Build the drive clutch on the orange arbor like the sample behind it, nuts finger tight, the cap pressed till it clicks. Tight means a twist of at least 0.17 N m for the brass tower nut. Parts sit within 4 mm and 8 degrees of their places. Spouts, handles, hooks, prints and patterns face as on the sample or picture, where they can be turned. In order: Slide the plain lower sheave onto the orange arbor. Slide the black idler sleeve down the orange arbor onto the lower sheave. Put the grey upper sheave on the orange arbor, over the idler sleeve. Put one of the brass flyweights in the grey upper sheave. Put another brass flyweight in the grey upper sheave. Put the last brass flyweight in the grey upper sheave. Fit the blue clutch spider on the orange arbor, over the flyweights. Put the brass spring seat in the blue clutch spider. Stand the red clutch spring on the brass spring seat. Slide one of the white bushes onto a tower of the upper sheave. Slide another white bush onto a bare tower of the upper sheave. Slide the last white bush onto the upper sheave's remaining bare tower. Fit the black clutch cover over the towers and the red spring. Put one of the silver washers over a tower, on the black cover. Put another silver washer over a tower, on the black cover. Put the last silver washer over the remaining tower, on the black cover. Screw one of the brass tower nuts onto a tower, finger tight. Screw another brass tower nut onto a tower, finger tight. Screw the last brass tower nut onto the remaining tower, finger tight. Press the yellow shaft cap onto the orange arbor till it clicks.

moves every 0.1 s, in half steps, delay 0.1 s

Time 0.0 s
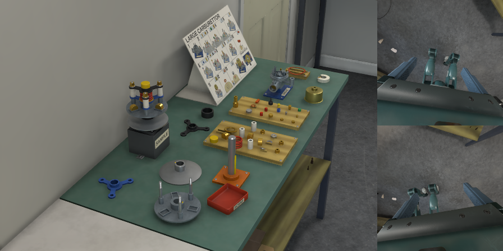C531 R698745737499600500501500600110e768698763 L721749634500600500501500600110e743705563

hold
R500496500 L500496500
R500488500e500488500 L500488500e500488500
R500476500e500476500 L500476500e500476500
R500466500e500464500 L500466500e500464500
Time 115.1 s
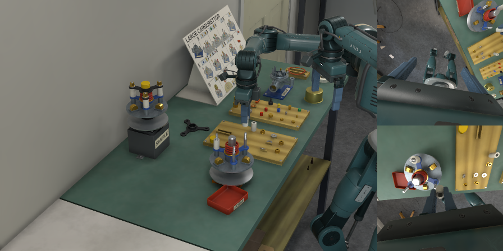C531 R541745663500600500530500595018e562703734 L593702620501600500470500595110e636659559

R499496486
R499500497
hold
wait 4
R501500503
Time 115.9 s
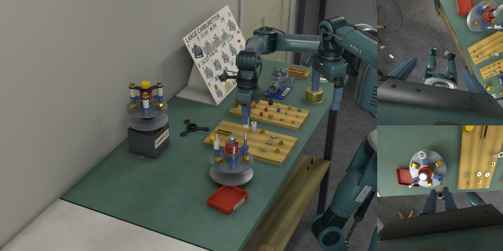C531 R541744661499600500529500596018e562703732 L593702620501600500470500595110e636659559

hold
R500500500
hold
R500504500
R500518500
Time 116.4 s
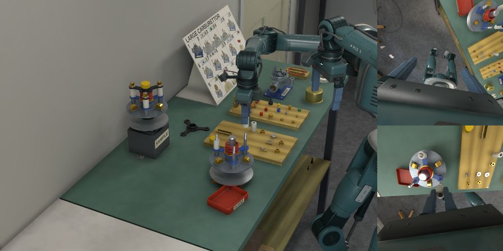C531 R541744661499600500529500596018e562703733 L593702620501600500470500595110e636659559

R500532500
R500534500
R500528500
R500528500
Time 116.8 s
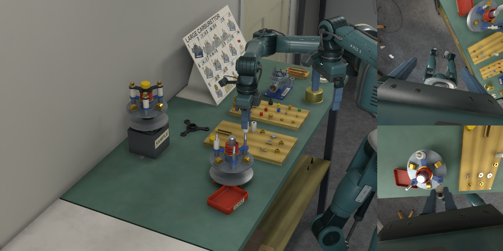C531 R541750661499600500529500596018e562706733 L593702620501600500470500595110e636659559

R500530500
R500528500
R501524498
R501532498
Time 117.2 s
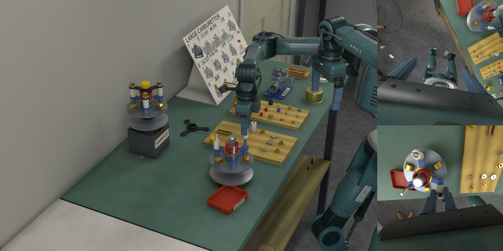C531 R541756661499600500529500596018e562709734 L593702620501600500470500595110e636659559

R500540500
R500538500
R500528500
hold
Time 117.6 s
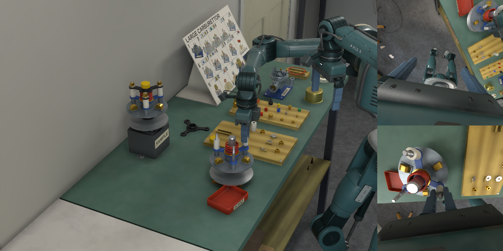C531 R541764661499600500529500596018e563712734 L593702620501600500470500595110e636659559

hold
R500500500
hold
R500500500500500500516
hold
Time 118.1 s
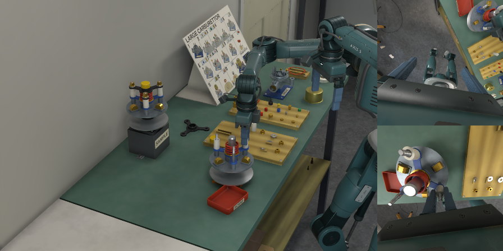C531 R541765661499600500529500596020e563712734 L593702620501600500470500595110e636659559

hold
hold
R500498500
R500482500
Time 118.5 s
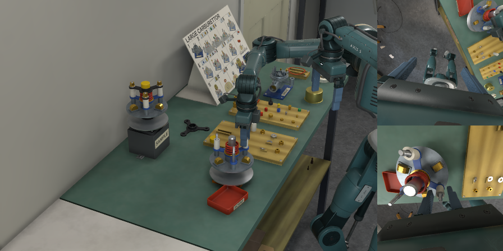C531 R541765661499600500529500596034e563712734 L593702620501600500470500595110e636659559

R500462500
R503440511500502500500
R505430529500506500500
R511456558500514500500
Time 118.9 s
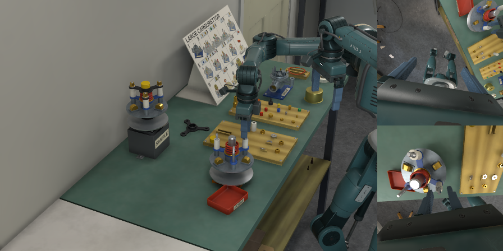C531 R541753664499600500531501595034e563707736 L593702620501600500470500595110e636659559

R517494583501522498500e523490577
R519524594501524498500e534504589 Le500504500
R520538593500524500500
R520546590500522500500
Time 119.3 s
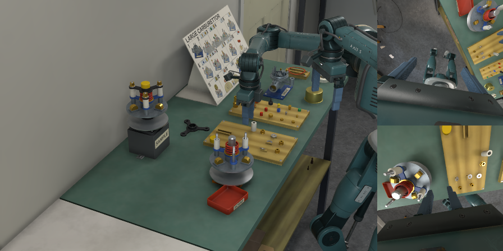C531 R545756683499600500546501589034e570708754 L593702620501600500470500595110e636659559

R521548588500522500500
R519548587501522498500
R519548587501522498500
R518548589500522500500
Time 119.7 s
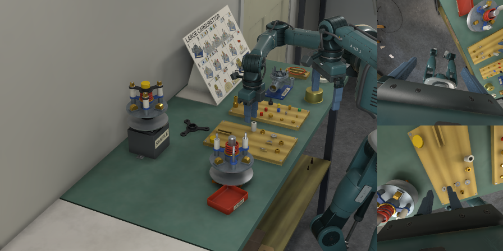C531 R549766702500600500560500580034e581711771 L593702620501600500470500595110e636659559

R519548587500522500500
R519548587500522500500
R516544580500522500500
R513534562500516500500
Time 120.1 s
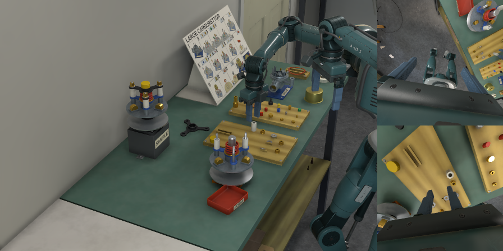C531 R553777720499600499573501569034e596711783 L593702620501600500470500595110e636659559

R510522541503510499500
R505510522
R500502507500502500500
R500500500
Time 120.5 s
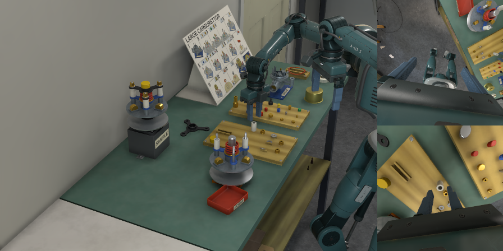C531 R554779726500600500576500565034e600710785 L593702620501600500470500595110e636659559

hold
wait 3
R499500497
hold
hold
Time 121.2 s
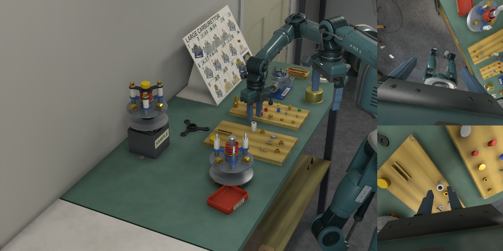C531 R554780726500600500576500565034e599710785 L593702620501600500470500595110e636659559

hold
R502510501
R501522503
R499532502
R499534502
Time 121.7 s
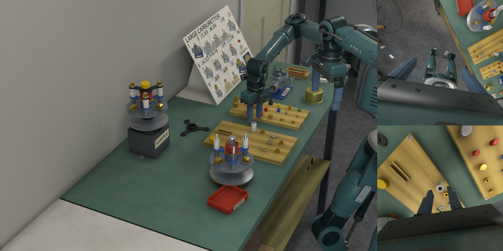C531 R555783726500600500576500565034e599711785 L593702620501600500470500595110e636659559

R500530500
R501520498
R500510500
hold
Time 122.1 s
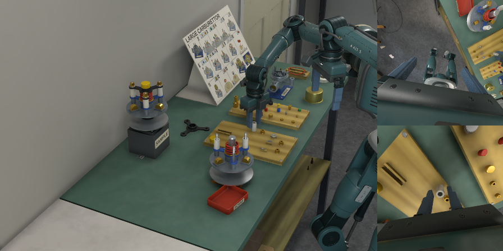C531 R554788726500600500576500565034e598713784 L593702620501600500470500595110e636659559

R500500500
hold
R500500500500500500477
R500500500
hold
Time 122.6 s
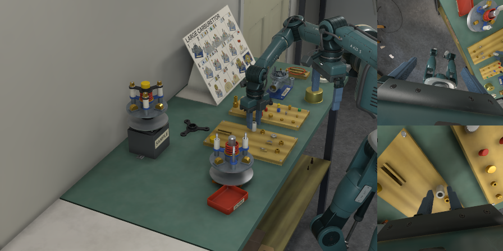C531 R554788726500600500576500565025e598713784 L593702620501600500470500595110e636659559

hold
hold
hold
R500496500
R499482494500500500504
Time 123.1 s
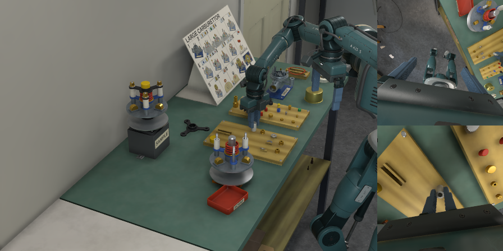C531 R554788726500600500576500565018e598712784 L593702620501600500470500595110e636659559

R494462482
R487448457500496500500e469490481
R481440432500494500500e449498464
R476438417500494500500e438500452
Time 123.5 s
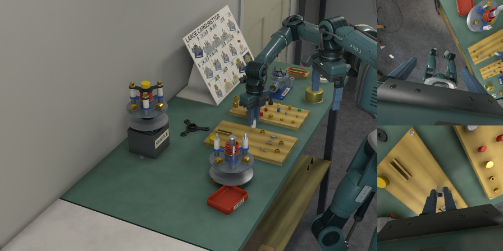C531 R553779720499600500575500566018e592711781 L593702621500600500470500595110e636659559

R475442412500494500500
R473442410500492500500
R473444410500492500500
R473442410500494500500
